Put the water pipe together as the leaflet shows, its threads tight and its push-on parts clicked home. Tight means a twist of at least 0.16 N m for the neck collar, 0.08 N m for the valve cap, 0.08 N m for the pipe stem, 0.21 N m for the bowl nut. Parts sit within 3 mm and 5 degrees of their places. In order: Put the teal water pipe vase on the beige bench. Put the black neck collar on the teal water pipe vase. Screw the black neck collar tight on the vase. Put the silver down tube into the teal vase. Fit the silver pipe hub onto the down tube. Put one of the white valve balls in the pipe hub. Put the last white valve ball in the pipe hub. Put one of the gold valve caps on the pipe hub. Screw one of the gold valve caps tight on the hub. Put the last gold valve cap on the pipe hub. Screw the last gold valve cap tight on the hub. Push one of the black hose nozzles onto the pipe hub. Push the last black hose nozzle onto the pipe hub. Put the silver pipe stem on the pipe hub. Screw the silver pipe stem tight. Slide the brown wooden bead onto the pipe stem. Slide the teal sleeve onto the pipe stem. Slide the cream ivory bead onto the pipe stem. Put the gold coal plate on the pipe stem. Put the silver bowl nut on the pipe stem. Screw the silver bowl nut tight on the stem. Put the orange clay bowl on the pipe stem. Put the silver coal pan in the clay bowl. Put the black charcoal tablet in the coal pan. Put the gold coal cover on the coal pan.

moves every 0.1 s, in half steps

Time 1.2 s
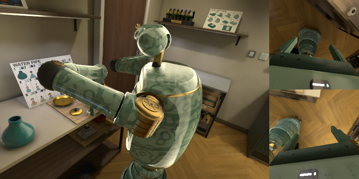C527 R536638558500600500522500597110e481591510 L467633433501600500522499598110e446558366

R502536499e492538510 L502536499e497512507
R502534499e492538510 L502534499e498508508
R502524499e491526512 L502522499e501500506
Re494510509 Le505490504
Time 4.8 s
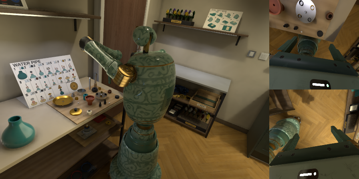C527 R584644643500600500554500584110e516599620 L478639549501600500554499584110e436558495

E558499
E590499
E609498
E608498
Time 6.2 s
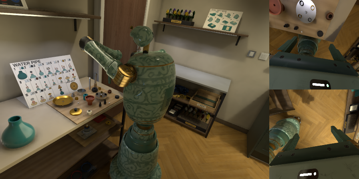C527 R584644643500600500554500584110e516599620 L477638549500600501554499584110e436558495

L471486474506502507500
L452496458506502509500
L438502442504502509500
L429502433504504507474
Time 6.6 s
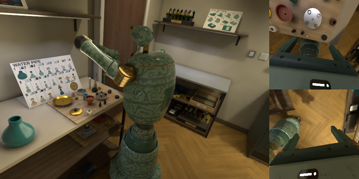C527 R584644643500600500554500584110e516599620 L467637541494600505555499583110e431556483

L424502429504504507500
L422502427504502509500
L422502429504502509500
L422502429504504509500
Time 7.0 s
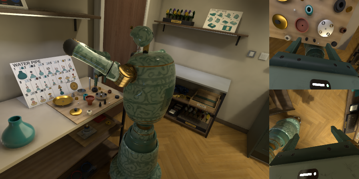C527 R584644643500600500554500584110e516599620 L450637525489599510557499582084e425559459

L422502429505504511500
L422502429507502511500
L422502429504502509500
L422502429504502509500
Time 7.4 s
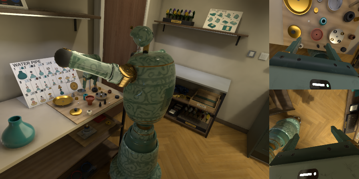C527 R584644643500600500554500584110e516599620 L433638510482597515559499580084e426566433

L422502429504502509500
L424502427504504509500
L427502424506504509500
L428502421507502511500
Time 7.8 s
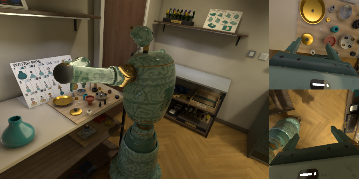C527 R584644643500600500554500584110e516599620 L416638494477595520562498579084e435577411

L432500420505502511500
L434500418504502509500
L437502415506502509500
L440502412506502509500
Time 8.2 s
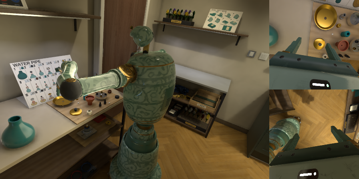C527 R584644643500600500554500584110e516599620 L401639475471592525563499578084e449588396

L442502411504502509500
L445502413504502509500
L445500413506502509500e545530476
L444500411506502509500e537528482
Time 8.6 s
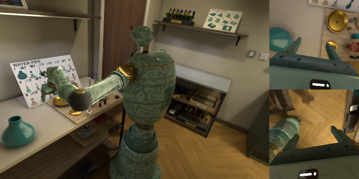C527 R584644643500600500554500584110e516599620 L389639456466589530565499576084e460594389

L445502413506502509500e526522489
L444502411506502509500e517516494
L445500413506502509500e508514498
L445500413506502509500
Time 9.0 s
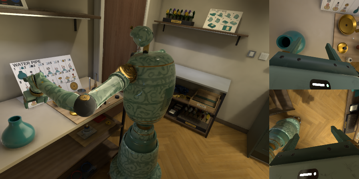C527 R584644643500600500554500584110e516599620 L376640436461585536567499575084e464598387

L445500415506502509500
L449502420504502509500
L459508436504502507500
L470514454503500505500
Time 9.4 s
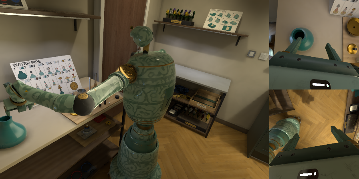C527 R584644643500600500554500584110e516599620 L366641419457581541568499573084e461597388

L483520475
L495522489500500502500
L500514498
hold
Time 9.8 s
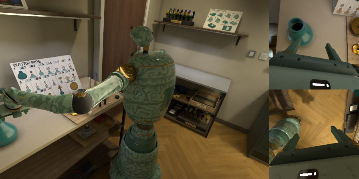C527 R584644643500600500554500584110e516599620 L363645415456580542568500573084e460596389

L500500500
hold
L500498500500498500500
L500494500500492500500
L500488498500486500500
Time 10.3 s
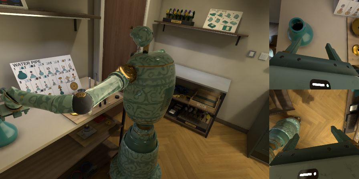C527 R584644643500600500554500584110e516599620 L363644415455580540566500575084e460597389

L495486497500478502500e511508495
L489488497500470502500e510512498
L484492496500466500500e504502499
L478494495500466500500
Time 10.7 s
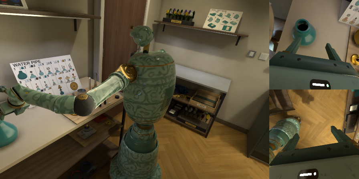C527 R584644643500600501554500584110e516599620 L361642414447579530549500587084e462598388

L472494497500468500500
L466492496500466502500
L464492495500466502500
L459492494500466500500
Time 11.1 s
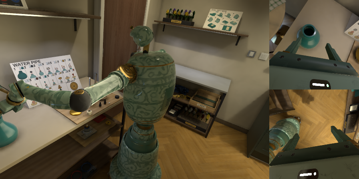C527 R584644643500600500554500584110e516599620 L354641414441579516525499597084e457594390

L459492494500466500500
L461492493500466500500
L465492492498466500500
L469494493498466500500
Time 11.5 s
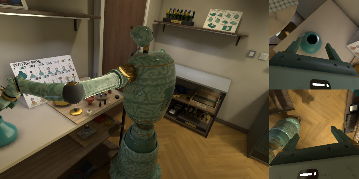C527 R584644643500600500554500584110e516599620 L345639412439579500499499600084e449588396

L474496494500466502500
L478500495500468502500
L483504496500472500500
L487510497500478500500e477500524
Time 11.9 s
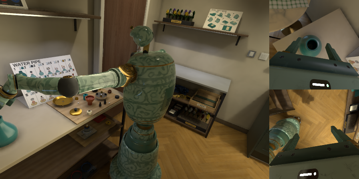C527 R584644643500600500554500584110e516599620 L340640412440579486476499597084e442585402

L493516498498488500500e487508514
L498518499
L500510498
hold
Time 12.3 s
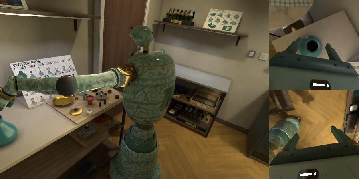C527 R584644643500600500554500584110e516599620 L338643411441579482470499595084e440586404

L502500500
hold
hold
L502504500
L502508500
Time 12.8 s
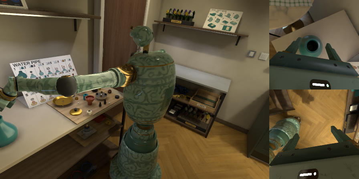C527 R584644643500600500554500584110e516599620 L339644411441579482470499596084e440586404

L502510500
L502508500
L501508498
L501510498
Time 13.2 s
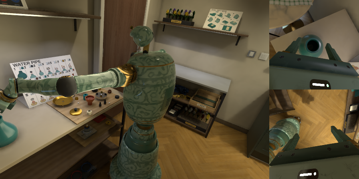C527 R584644643500600500554500584110e516599620 L339646411441579482470499596084e440587404

L502510500
L502510500
L500510500
L500508500502502500500
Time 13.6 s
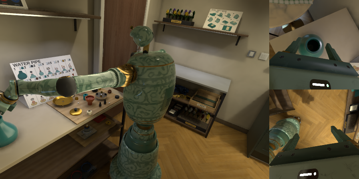C527 R584644643500600500554500584110e516599620 L339649411441579483471499596084e440587404

L500508500
L502510500
L502510500
L500508500
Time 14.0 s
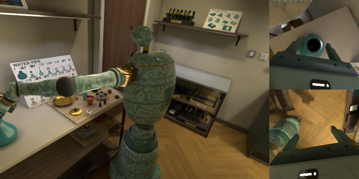C527 R584644643500600500554500584110e516599620 L339651411441579484471499596084e439587404

L500508500
L502510500
L502510500
L500508500
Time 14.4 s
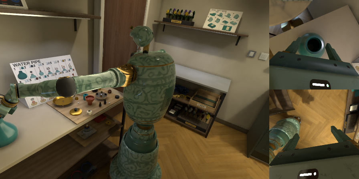C527 R584644643500600500554500584110e516599620 L339653411441579483471499596084e439588405

hold
hold
L502498500500500500460
L502498500500500500460
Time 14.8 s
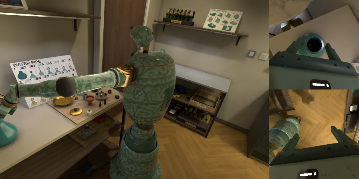C527 R584644643500600500554500584110e516599620 L339653411441579483471499596066e439588405

L500500500500500500460
L500500500500500500460
L500500500500500500490
L500500500500500500490
L500500500500500500490
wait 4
L502484500
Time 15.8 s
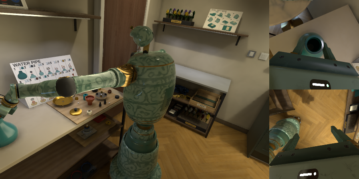C527 R584644643500600500554500584110e516599620 L339653411441579483471499596058e439588405

L502470501
L504458507
L511454518500500502490
L522464540501500504490
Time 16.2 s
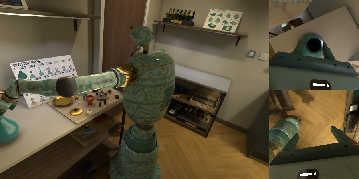C527 R584644643500600501554499584110e516599620 L340647414442580484471499596056e440587404

L533472558501500504490
L539480571500500502500
L542488574
L544492575
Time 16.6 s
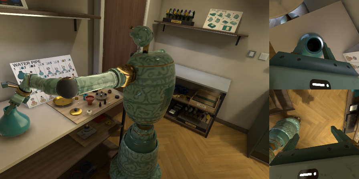C527 R584644643500600501554499584110e516599620 L349646428442580483471499596056e442587402

L544492575
L544490577e491492506
L543490578e487488514
L542490576e486492516
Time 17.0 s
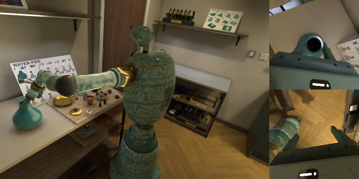C527 R584644643500600501554499584110e516599620 L358646445442580483471499596056e440586403

L544492575e481490521
L540494566
L533494556
L522506536
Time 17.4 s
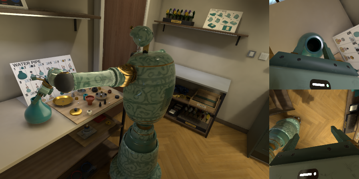C527 R584644643500600500554499584110e516599620 L365646458442580483471499596056e437584408

L513516519
L506518507
L504512501
L504506499
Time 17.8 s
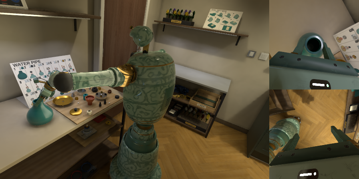C527 R584644643500600500554499584110e516599620 L366652459442580484471499596056e435585410

L504502501
L504502501
L502502501
hold
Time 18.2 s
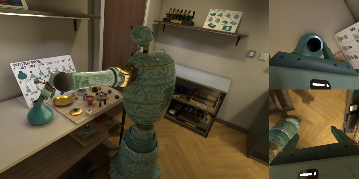C527 R584644643500600500554500584110e516599620 L366653460442580483471499596056e434585411

L504500499
hold
hold
L502492500500500500500
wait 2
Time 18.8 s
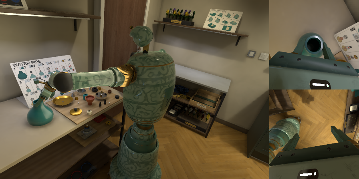C527 R584644643500600500554500584110e516599620 L366653460442580483471499596056e434585411

hold
L502498500500500500524
hold
hold
hold
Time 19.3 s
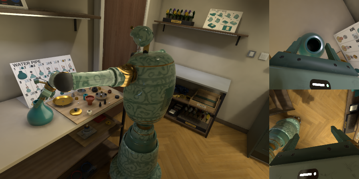C527 R584644643500600500554500584110e516599620 L366652460442580483471499596080e435585411

hold
hold
hold
hold
L513486503
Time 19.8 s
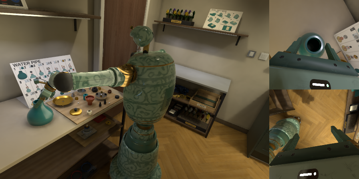C527 R584644643500600500554500584110e516599620 L366652460442580483471500596080e435585411

L527472508
L537458515
L543454522502502500500
L544472544503510495500
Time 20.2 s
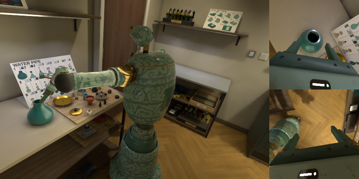C527 R584644643500600500554500584110e516599620 L375644464442580485473498596080e437584408

L542498568501518489500
L545512588500522485500
L547516597502524485488e465482556
L550518601502526485500e464482563
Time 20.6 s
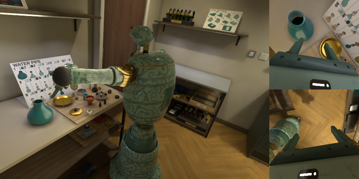C527 R584644643500600500554500584110e516599620 L385647484449586495490499599068e431581416

L552518600502526483500e467484564
L552520600502526483500
L550518601500526484500
L552518600498526484500
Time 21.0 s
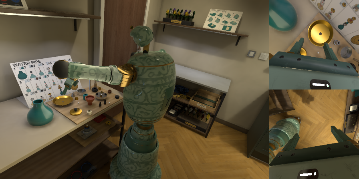C527 R584644643500600500554499584110e516599620 L396651506460591504510500600068e424579432

L552518598500526484500
L551518596498526484500
L551518596498528484500
L552516598498528484500
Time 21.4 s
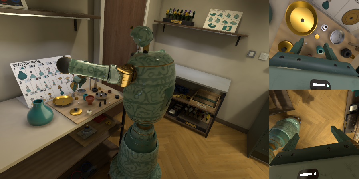C527 R584644643500600500554499584110e516599620 L408655528473596509530499596068e420580451

L551516596496526484500
L551516596494526485500
L549516597495526487500
L549516595495526487500
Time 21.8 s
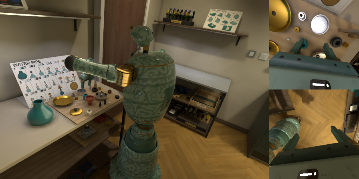C527 R584644643500600500554499584110e516599620 L419659550486599508548500588068e421584473

L551516594493526487500
L548516591493526487500
L545518586493524487500
L536528567493522489500
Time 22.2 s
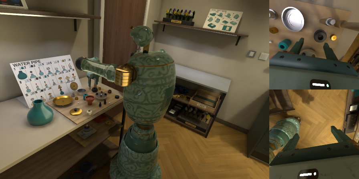C527 R584644643500600500554499584110e516599620 L430664570498600503564499577068e429590495

L524536545494518493500
L510536522497510497500
L501530506
L498516499
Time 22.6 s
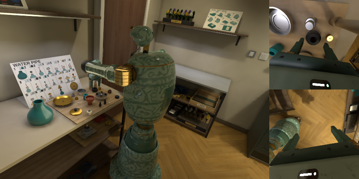C527 R584644643500600500554500584110e516599620 L433671574501600501569499573068e435597503

hold
hold
L500500500
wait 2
L496502499
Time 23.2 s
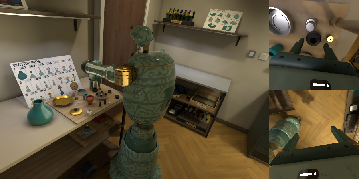C527 R584644643500600500554500584110e516599620 L433671574500600501569499573068e435598503

L494506500
L496508499
L498508500500498500500
L498508500
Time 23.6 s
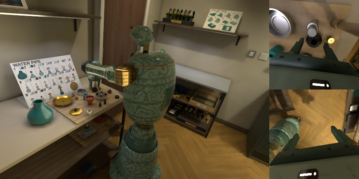C527 R584644643500600500554500584110e516599620 L431673574500600501568499573068e435599503

L500510500
L500510498
L501510498
hold
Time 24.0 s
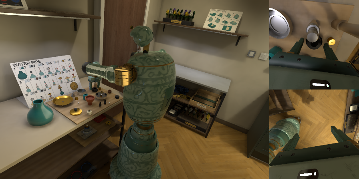C527 R584644643500600500554500584110e516599620 L431676574500600501568499573068e436601504

L500500500
L500498500500500500460
L500498500500500500460
L500498500500500500460
